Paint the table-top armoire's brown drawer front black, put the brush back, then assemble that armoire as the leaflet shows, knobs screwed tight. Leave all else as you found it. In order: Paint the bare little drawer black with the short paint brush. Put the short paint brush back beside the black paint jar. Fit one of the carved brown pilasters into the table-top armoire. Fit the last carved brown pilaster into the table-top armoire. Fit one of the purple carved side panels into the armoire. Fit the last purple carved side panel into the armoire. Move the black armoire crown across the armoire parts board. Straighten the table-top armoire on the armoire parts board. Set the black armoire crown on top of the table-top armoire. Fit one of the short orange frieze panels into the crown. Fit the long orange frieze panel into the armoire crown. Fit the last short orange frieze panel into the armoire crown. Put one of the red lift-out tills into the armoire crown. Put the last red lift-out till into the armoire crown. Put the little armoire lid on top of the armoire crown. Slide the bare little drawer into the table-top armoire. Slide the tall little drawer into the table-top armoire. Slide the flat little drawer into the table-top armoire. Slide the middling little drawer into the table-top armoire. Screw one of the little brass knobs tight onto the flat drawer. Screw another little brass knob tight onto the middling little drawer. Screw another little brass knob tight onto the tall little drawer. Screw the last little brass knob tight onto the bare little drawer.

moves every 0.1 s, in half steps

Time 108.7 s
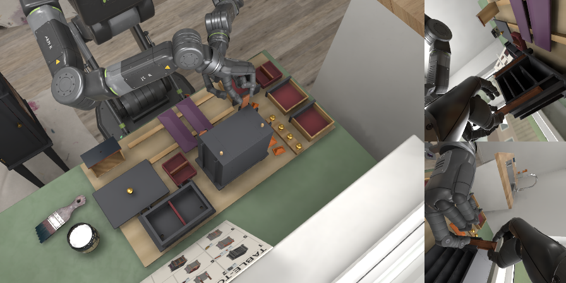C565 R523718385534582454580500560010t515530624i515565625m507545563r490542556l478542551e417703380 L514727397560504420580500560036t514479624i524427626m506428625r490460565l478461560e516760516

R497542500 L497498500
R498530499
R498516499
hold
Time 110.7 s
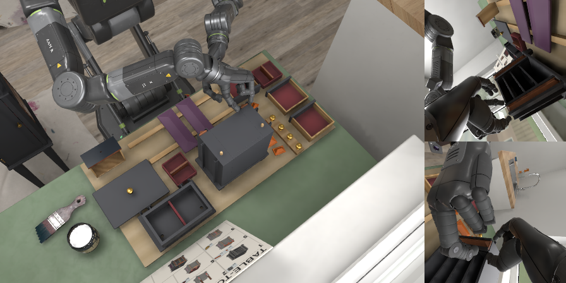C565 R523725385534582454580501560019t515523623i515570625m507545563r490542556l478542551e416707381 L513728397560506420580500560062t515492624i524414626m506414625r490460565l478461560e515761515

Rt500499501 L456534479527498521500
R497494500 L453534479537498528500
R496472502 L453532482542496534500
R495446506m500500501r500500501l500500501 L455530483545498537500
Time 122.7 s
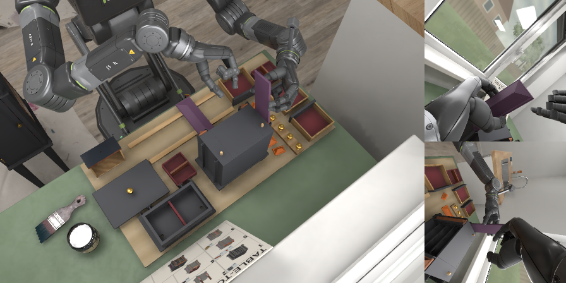C565 R510693376542571443580501560014t515526624i515567626m506543574r490540566l478539560e405693375 L535708379420501439440514579051t515487624i524421625m506421625r490459558l479461554e519748485

L502508497508500506500
L504508495508500506500
R497498500 L504508495510500507500
L506510495510500507500
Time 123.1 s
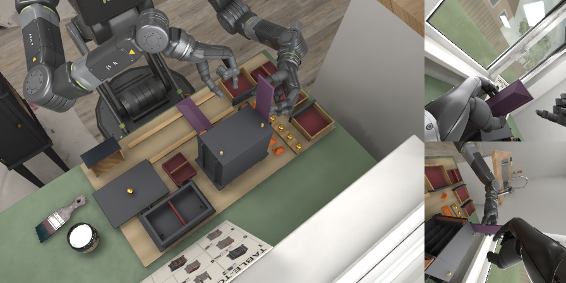C565 R510693375542571443580501560014t515526624i515567626m506543574r490540566l478539560e405693375 L536711378420500440440506580051t514487624i524421625m506421625r490459558l479461554e520747485

L506508495510500507500
L504506495508500506500
L501502498505500504500
hold
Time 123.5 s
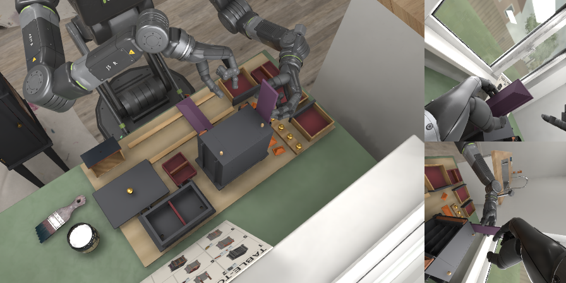C565 R510693375542571443580501560014t515526624i515567626m506543574r490540566l478539560e405693375 L537713377420500440440499580051t515487624i523421625m506421625r490459558l479461554e521746485

hold
hold
R526502512 L497522500501500498500
R556508522 L497544500
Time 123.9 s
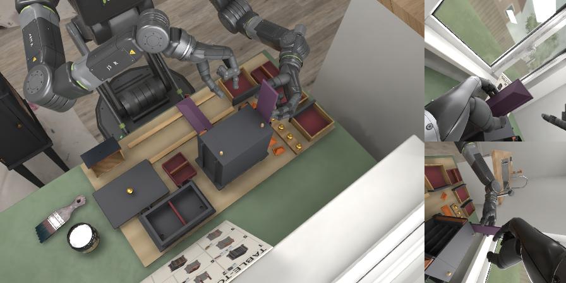C565 R512693376542570443580501560014t515526624i515567626m506543574r490540566l478539560e407693375 L537714377420501440440499580051t515487624i523421625m506421625r490459558l479461554e521747485

R582512527 L499552502
R588514524 L502540501
R574520518 L500522503
R551526509501500498500 L499506502
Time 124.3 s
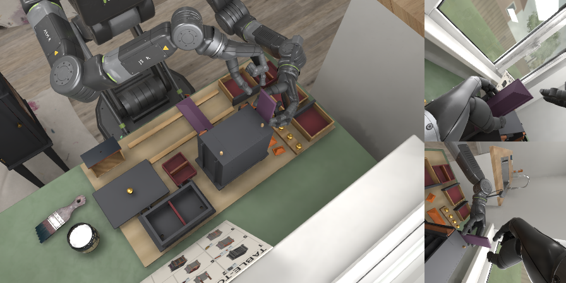C565 R529697380542571443580501560014t515526624i515568626m506543574r490540566l478539560e421692382 L538723377420501440440499580051t515487624i524421625m506421625r490459558l479461554e519749486

R530526497
R517524488
R512520484
R509516484
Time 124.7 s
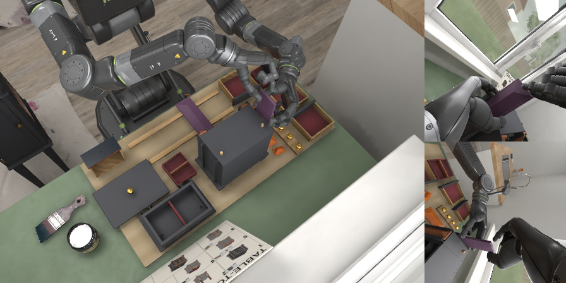C565 R535702378542571444580500560014t515526624i515568626m506543574r490540566l478539560e425695384 L538723376420501440440499580051t515487624i523421625m506421625r490459558l479461554e519749486

R503508492
R498502499
R497498500
hold
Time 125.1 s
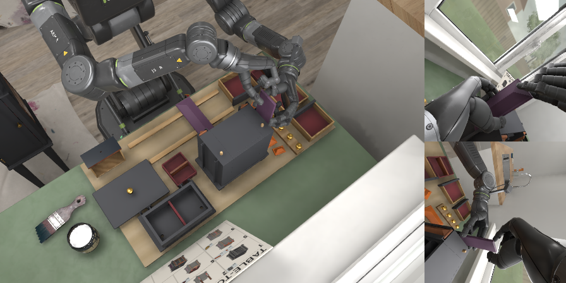C565 R535704377542571444580500560014t515526624i515568626m506543574r490540566l478539560e425695384 L538723376420501440440499580051t515487624i523421625m506421625r490459558l479461554e519749486

hold
hold
Rt500503500i500495499
Rt500505500i500493500
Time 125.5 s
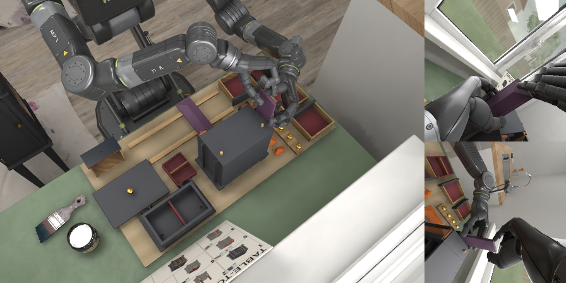C565 R535704377542571444580500560013t515527624i515567626m506543574r490540566l478539560e425695384 L538723376420501440440499580051t515487624i523421625m506421625r490459558l479461554e519749486

Rt500505500
Rt500505500i500494500
Rt500504500i501493500
Rt500504500i501493500
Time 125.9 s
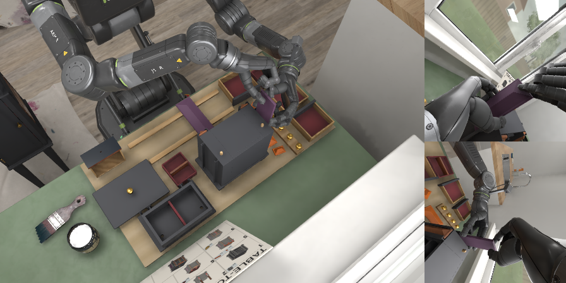C565 R535704377542571444580500560003t515533624i516559626m506543574r490540566l478539560e425695384 L538723376420501440440499580051t515487624i523421625m506421625r490459558l479461554e519749486

Rt500504500i500496500
Rt500505500i500500499
Rt500505500
Rt500505500i500500499
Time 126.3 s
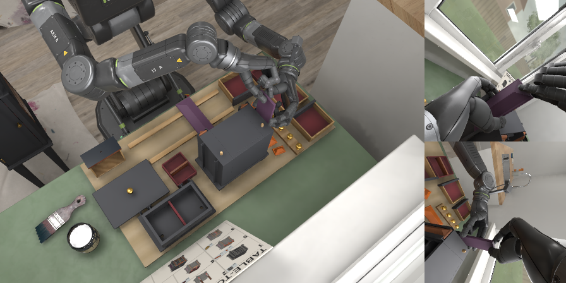C565 R535704377542571444580500560000t515537625i516558626m506543574r490540566l478539560e425695384 L537723376420501440440499580051t515487624i523421625m506421625r490459558l479461554e519749486

Rt500502499i501492498l501500499
Rt501505498i502487497m500500497r500500497l501500497
hold
Rt501507497m500500497r500500497
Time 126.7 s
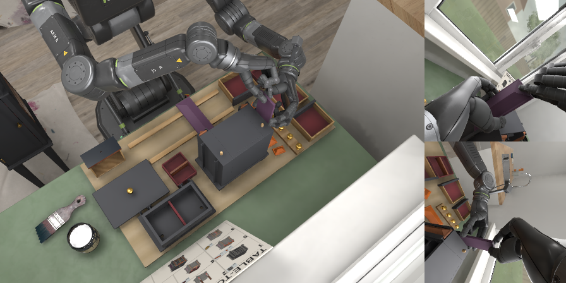C565 R535704377542571444580500560000t515537625i516555626m506543572r490540564l479539558e425695384 L537723376420501440440499580051t515487624i523421625m506421625r490459558l479461554e519749486

Rt501508497m500500497r500500497l500500497
Rm500500497r500500497
Rt500509497m500500497 Lt501493499i500504499m500504499l500501500
Rm500500497r500500497l501501498 Lt500499500i500500501m500501500l500500501
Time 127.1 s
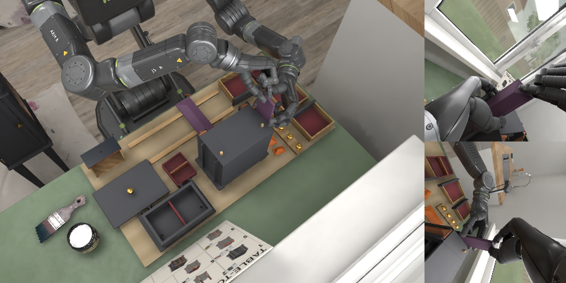C565 R535704377542571444580500560000t515537624i516555626m506543569r490540561l479539555e425695384 L537723376420501440440499580051t515488624i523421625m506421625r490459557l479461554e519749486

Rm500500497l501501498 Lt500501500i500499500m500499500l500499500
Rm500500497r500501497l500501498 Lt500501500i500498500m500498500l500499500
Lt500502500i500498500m500497500
Rm500501497l500501498 Lt500502500i500497500m500497500
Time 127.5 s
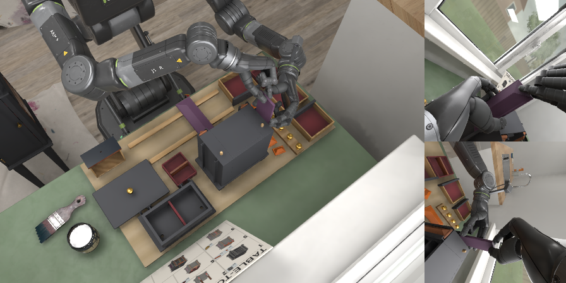C565 R535704377542571444580500560000t515537624i516555626m506543565r490541558l479541553e425695384 L538723377420501440440499580056t515490624i524419625m506419625r490459557l478461554e519749486

Lt500505500i500494500m500494500r500500502l501500502
Rr499501499l500501499 Lt500504500r500501506
hold
Lr500500503l500500502
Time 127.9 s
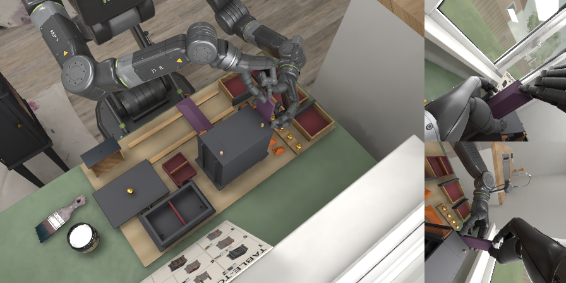C565 R535704377542571444580500560000t515537624i516555626m506544563r490541557l478542551e425696384 L538723377420501440440499580066t515494624i524413625m506413625r490460562l479461556e519749486

Rm500501499r500502499 Lr500500502
Lr500500502l500500502
L507496510
L529494527t500499500r500500502l501500502
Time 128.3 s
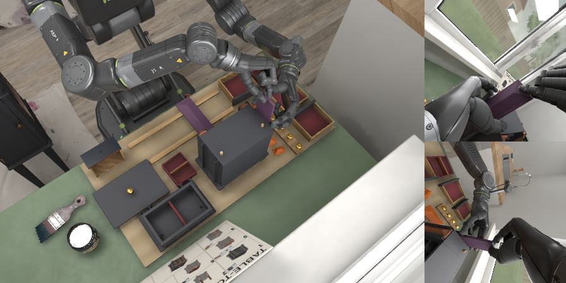C565 R535704377542571444580500560000t515537624i516555626m506545562r490543556l478542551e425695384 L538723377420501440440499580066t515494624i524413625m506413625r490460564l478461558e519749486

R496510502 L551488541
R498534503 L561478549
R497556500 L556476545l500500501
R497564500 L540482533
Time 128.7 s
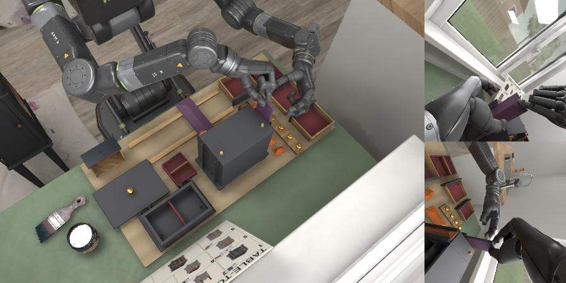C565 R535710377542571444580500560000t515537624i516555626m506545562r490543556l478542551e424700384 L550720386420501440440499580066t515494624i524413625m506413625r490460566l479461559e525746490

R496562499 L523488520
R496556499
R497544500
R496532502e496512499
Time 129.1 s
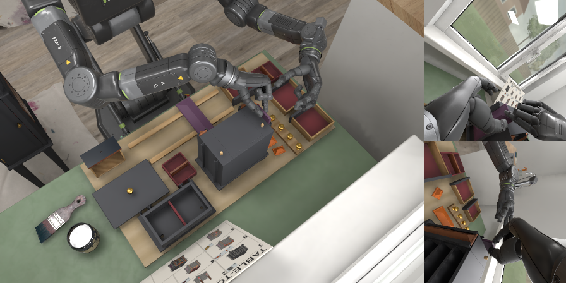C565 R535723377542571444580500560000t515537624i516555626m506545562r490543556l478542551e422707384 L554719389420501440440499580066t515494624i524413625m506413625r490460566l478461560e526745491

R497518500
hold
hold
hold
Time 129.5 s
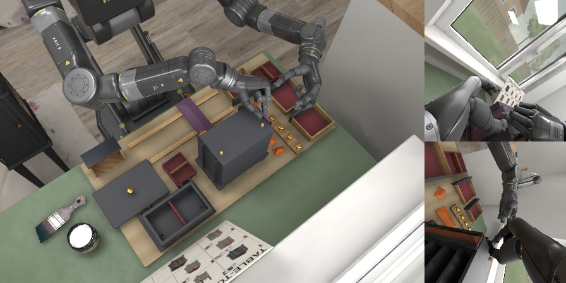C565 R535725377542571443580500560000t514537624i516555626m506545562r490543556l478542551e422707384 L553719389420501440440499580066t515494624i524413625m506413625r490460566l478461560e526745491

L497498500
hold
Rt501505499i501495499
Rt501500500i500499500
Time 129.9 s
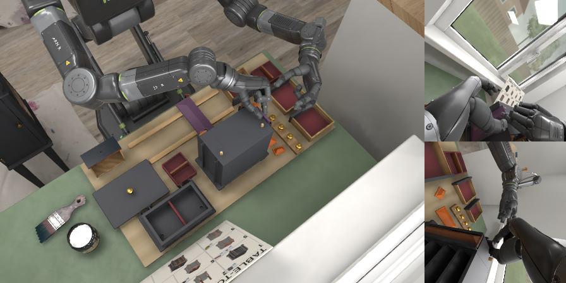C565 R535725377542571443580500560000t514537624i516555626m506545562r490543556l478542551e422707384 L553719389420501440440499580066t515494624i524413625m506413625r490460566l478461560e526745491

Rt500499500i500501500
R496502499t500498500i500501499
Rt501497500i500502499
Rt501496500i500503499
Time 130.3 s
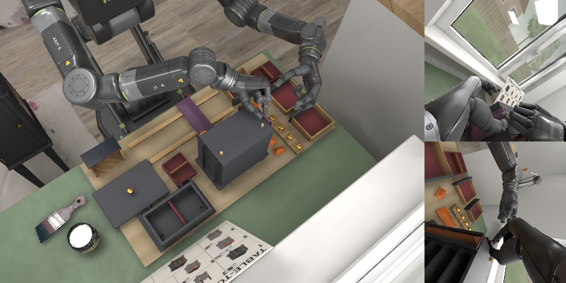C565 R535725378542571443580500560000t513536624i516556626m506545562r490543556l478542551e422707384 L554719389420501440440499580066t515494624i524413625m506413625r490460566l478461560e526745491

Rt502491500i499508500m500499504r500499504l500498502
Rt502490501m500500505r500499503l501498503
Rt503490501m500499508r500498507l501498506
Rt504493501i500501500m500500503r500500504l500500504
